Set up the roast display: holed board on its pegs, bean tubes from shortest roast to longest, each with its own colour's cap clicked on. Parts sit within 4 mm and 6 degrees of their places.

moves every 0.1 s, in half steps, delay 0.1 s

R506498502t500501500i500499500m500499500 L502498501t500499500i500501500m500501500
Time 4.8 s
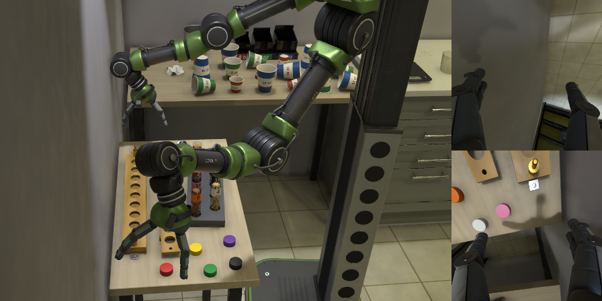C533 R432749672500600500400500500126t500425646i512574647m488574647e495662680 L465715461466588466594533494126t500575645i512426647m488426647e530687536

R505502504499494502500t500509500i500491500m500491500 L501498508500506500500t500491500i500509500m500509500
R508510506499486502500t500512500i500488500m500488500 L499500520498514499500t500488500i500512500m500512500
R509518508499474504500t500511500i500489500m500489500 L496502536498524496500t500489500i500511500m500511500
R511522512499464507500t500510499i500490499m500490499 L494504547497534495500t500489500i500511500m500511500
R512522513498456509500t500511500i500489500m500489500 L493506557496540492500t500489500i500511500m500511500
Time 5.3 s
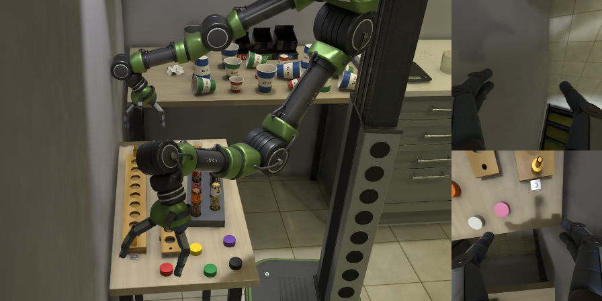C533 R432751673499600499400499491107t500437646i512561647m488561647e496663680 L464715465465588468594532485108t500563646i512438647m488438647e530688537

R513520516498452509500t500511500i500489500m500489500 L494506560495544490500t500489500i500511500m500511500
R511516515498452509500t500512500i500488500m500488500 L494506563495546490500t500489500i500511500m500511500
R510510513498452509500t500511500i500489500m500489500 L493506564496546492500t500489500i500511500m500511500
R508504509498452509500t500511500i500489500m500489500 L493506564495546493500t500489500i500511500m500511500
R508498509496452507500t500505500i500496500m500496500 L494508566495546493500t500499500i500500499m500500499
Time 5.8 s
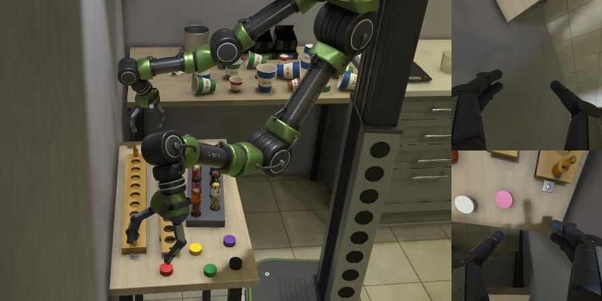C533 R433755675493600496409492459075t500454646i512545647m488545647e504675680 L462717477462589477586526456076t500547646i512454647m488454647e533694545

R509492508498450506500t500521496i500484498m500484498 L495506564494548492500t500487498i500510499m500510499
R510488506498450506500t500502500i500499500m500499500 L495504564495546490500t500496500i500504500m500504500
R512486505499450504500t500520496i500483498m500483498 L495504564495546490500t500495500i500505500m500505500
R515484504499452504500t500494501i500503500m500503500 L495504564496546492500t500487498i500511499m500511499
R516482503499452504500i500502500m500502500 L496506567496546492500t500501500i500501500m500501500
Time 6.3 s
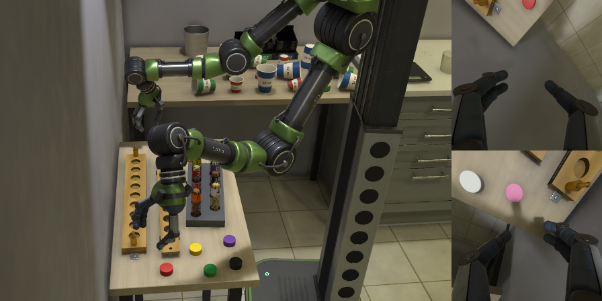C533 R435753676492599492430488430045t500470644i512532646m488532646e512684680 L461718490461591487568519429060t500538646i512462646m488462646e537698552

R518482500499452504500 L495504564495546493500t500502500
R520482498499450502500 L497504566494546492500
R518484497499450502500 L497504566494546492500
R519484496499450502500 L498504567494546492500
R519484496500450503500 L497504566494546492500
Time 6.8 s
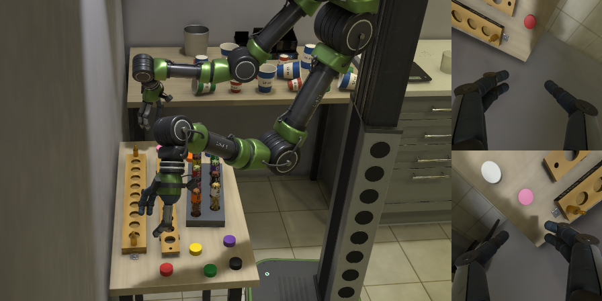C533 R438750676493599488459486410058t500462645i512537646m488537646e520691680 L459720504464593496542512410058t500538645i512463646m488463646e541702558

R521484494502450501500 L498504567494546492500
R519484493502452501500 L498504567494546492500
R521484491502452501500 L498504567494546492500
R521484491500452503500 L500504565494546492500
R521484491500450503500 L498504567495546493500
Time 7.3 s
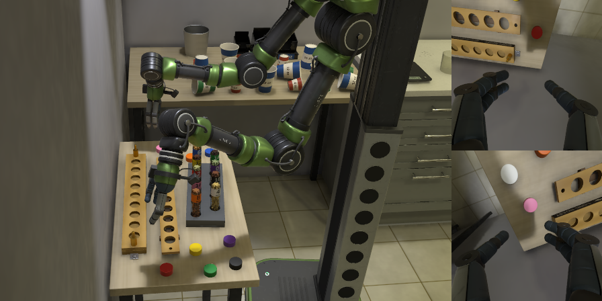C533 R442747674497599487492486401058t500462645i512537646m488537646e527696679 L459721517470595502511506401058t500538645i512463646m488463646e545705563

R521486491502450501500 L500504565495546493500
R519486490503450503500 L498504567494546492500
R521486491503452503500 L500504565494546492500
R521484491503452503500 L501504567492546494500
R522484490503452503500 L501504567492546494500
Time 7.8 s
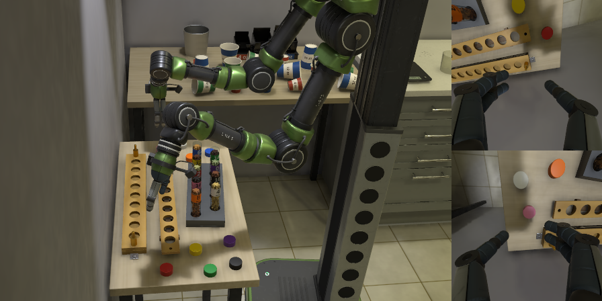C533 R446744672500599487527488405058t500462645i512537646m488537646e534700679 L458722531477597507479502402058t500538645i512463646m488463646e548706568

R522484490503450503500 L501504567492546494500
R522486490503450503500 L501506567494546492500
R522484490500450503500 L501506567495546493500
R522486490502452501500 L501506567495546493500
R522484490503452503500 L503506568494546495500
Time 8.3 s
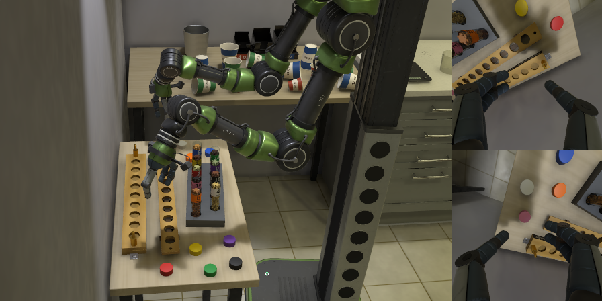C533 R450741669502599490559490420058t500462645i512537646m488537646e540704680 L458724544485598509448499415058t500538645i512463646m488463646e551708572

R522484490505452504500 L503506568492546494500
R522484490503450505500 L504508566492546494500
R522486490503450503500 L504508566492546494500
R520486488503450503500 L505510565494546495500
R523486488505452504500 L504512566494548495500
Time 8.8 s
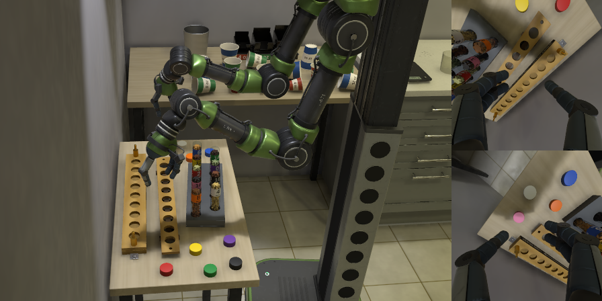C533 R454738667503600494583494445058t500462645i512537646m488537646e547706681 L459726558492599507423498436058t500538645i512463646m488463646e554708575

R523484488505452504500 L507514566494546495500
R523484488503452505500 L507518566494546495500
R523484488503452505500 L508522565493546496500
R523486488503452505500 L510526563493546496500
R520488488505456504500 L512528557493542496500
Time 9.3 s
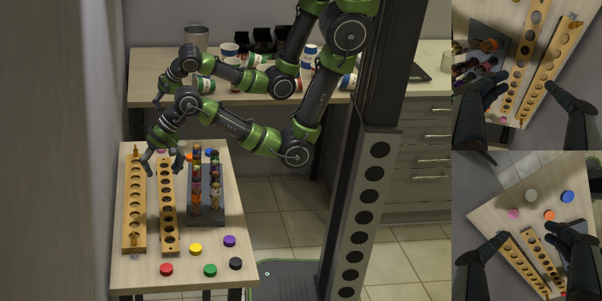C533 R458735665502600498597498477058t500462645i512537646m488537646e553708682 L459730571498600503406499465058t500538645i512463646m488463646e556709577

R518488491505462504500 L511526549494534498500
R512492495503474503500 L510520532497524497500
L506510518
R504498498
hold
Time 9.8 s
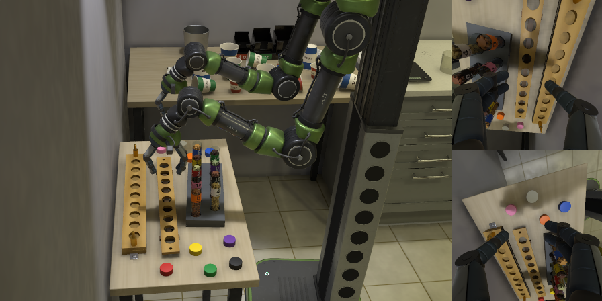C533 R460734663500600501600500498058t500462645i512537646m488537646e556709683 L461734579500600500401500484058t500538645i512463646m488463646e559710579

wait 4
R504498501
L504496501
hold
hold
hold
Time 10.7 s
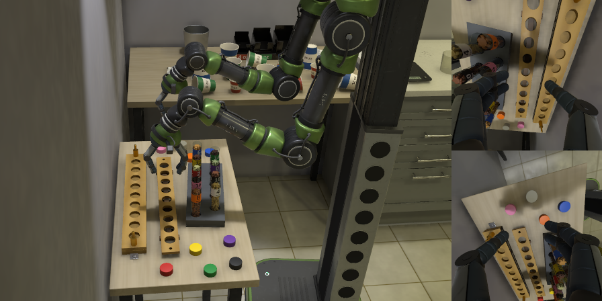C533 R461734663500600500600500498058t500462645i512537646m488537646e557709683 L461734579500600500401500484058t500538645i512463646m488463646e559710579

hold
B501505504
B503518515
R503498497 L501500496 B505532528
B507542537
B507544538
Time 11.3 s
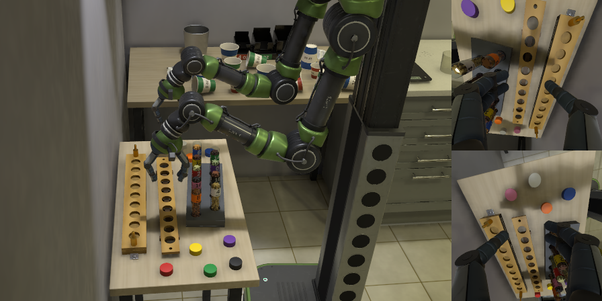C533 R458734648500600499600500504058t500462645i512537646m488537646e553709674 L463733564500600499402500479058t500538645i512463646m488463646e560710570

B506538532
B504523520
hold
hold
R500500521
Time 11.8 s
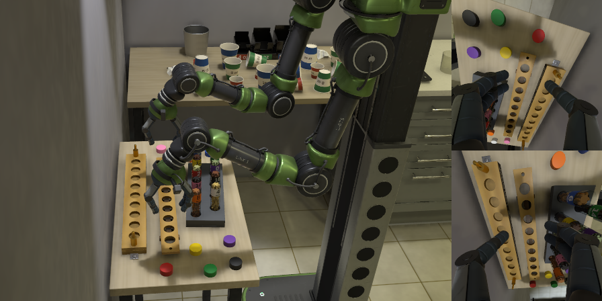C533 R455734619500600501599500512058t500462645i512537646m488537646e548709653 L467734536500600501404500471058t500538645i512463646m488463646e564710550

hold
hold
hold
hold
hold
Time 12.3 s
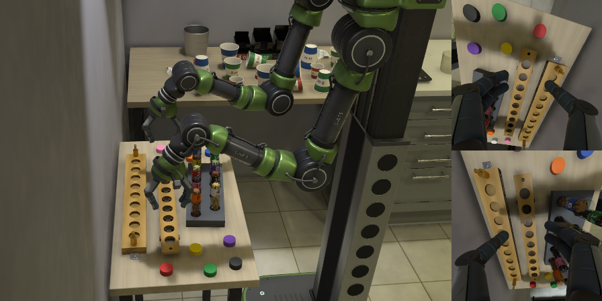C533 R455734621500600501599500512058t500462645i512537646m488537646e547709654 L467734538500600501404500471058t500538645i512463646m488463646e564710551

hold
hold
hold
hold
hold
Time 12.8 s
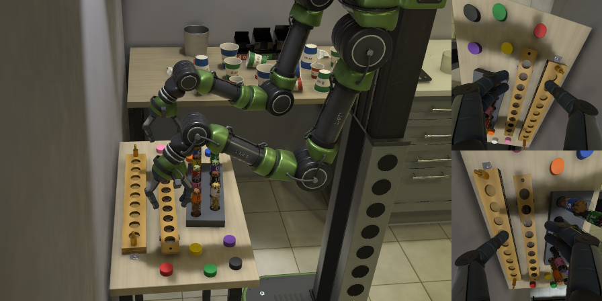C533 R455734622500600500599500512058t500462645i512537646m488537646e547709654 L467734539500600500404500471058t500538645i512463646m488463646e564710551

R502512494 L503512500
R504528493500498500500 L502530504
R505556491500496500500 L502558507
R505580491500494500500 L501580508
R504596493 L500596506500498500500
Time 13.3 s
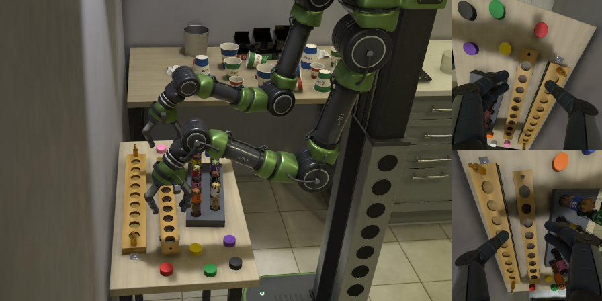C533 R455739620500600500599500513058t500461645i512537646m488537646e548709654 L467740539500600500404501471058t500538645i512463646m488463646e565710551

R503600497 L500598503
R501582498 L502582501
R503562500 L503560500
R503534500 L503534500
R504516501
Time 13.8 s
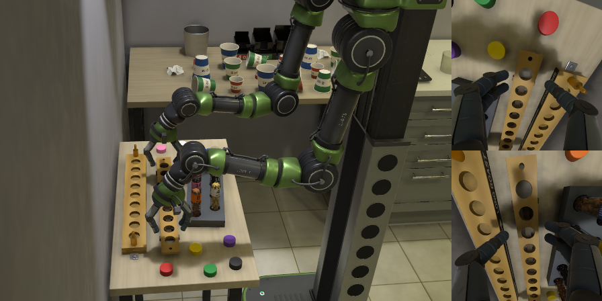C533 R455757619500600501599500514058t500461645i512537646m488537646e552710655 L467757539501600501405501470058t500538645i512463646m488463646e569711552

hold
R502500501 L502500501
hold
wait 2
R502510501 L502510504
R502526504 L500524506499502502500
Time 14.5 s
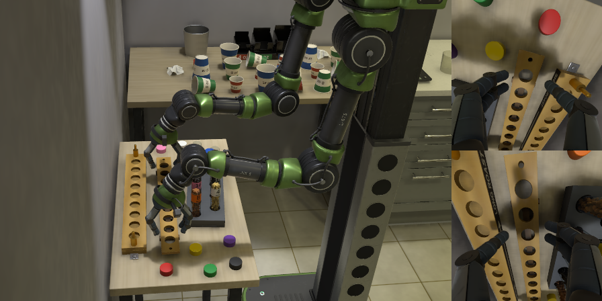C533 R455758619500600500599500514058t500461645i512537646m488537646e552710656 L467758539500600501405500470058t500538645i512463646m488463646e569711552

R502546504 L502544507
R502558504t500504500i500496500m500496500 L502556504t500496500i500504500m500504500
R502554501t500505500i500495500m500495500 L502554504t500495500i500505500m500505500
R502544501 L502544501t500495500
R503526500t500505500i500495500m500495500 L502526501t500495500i500505500m500505500
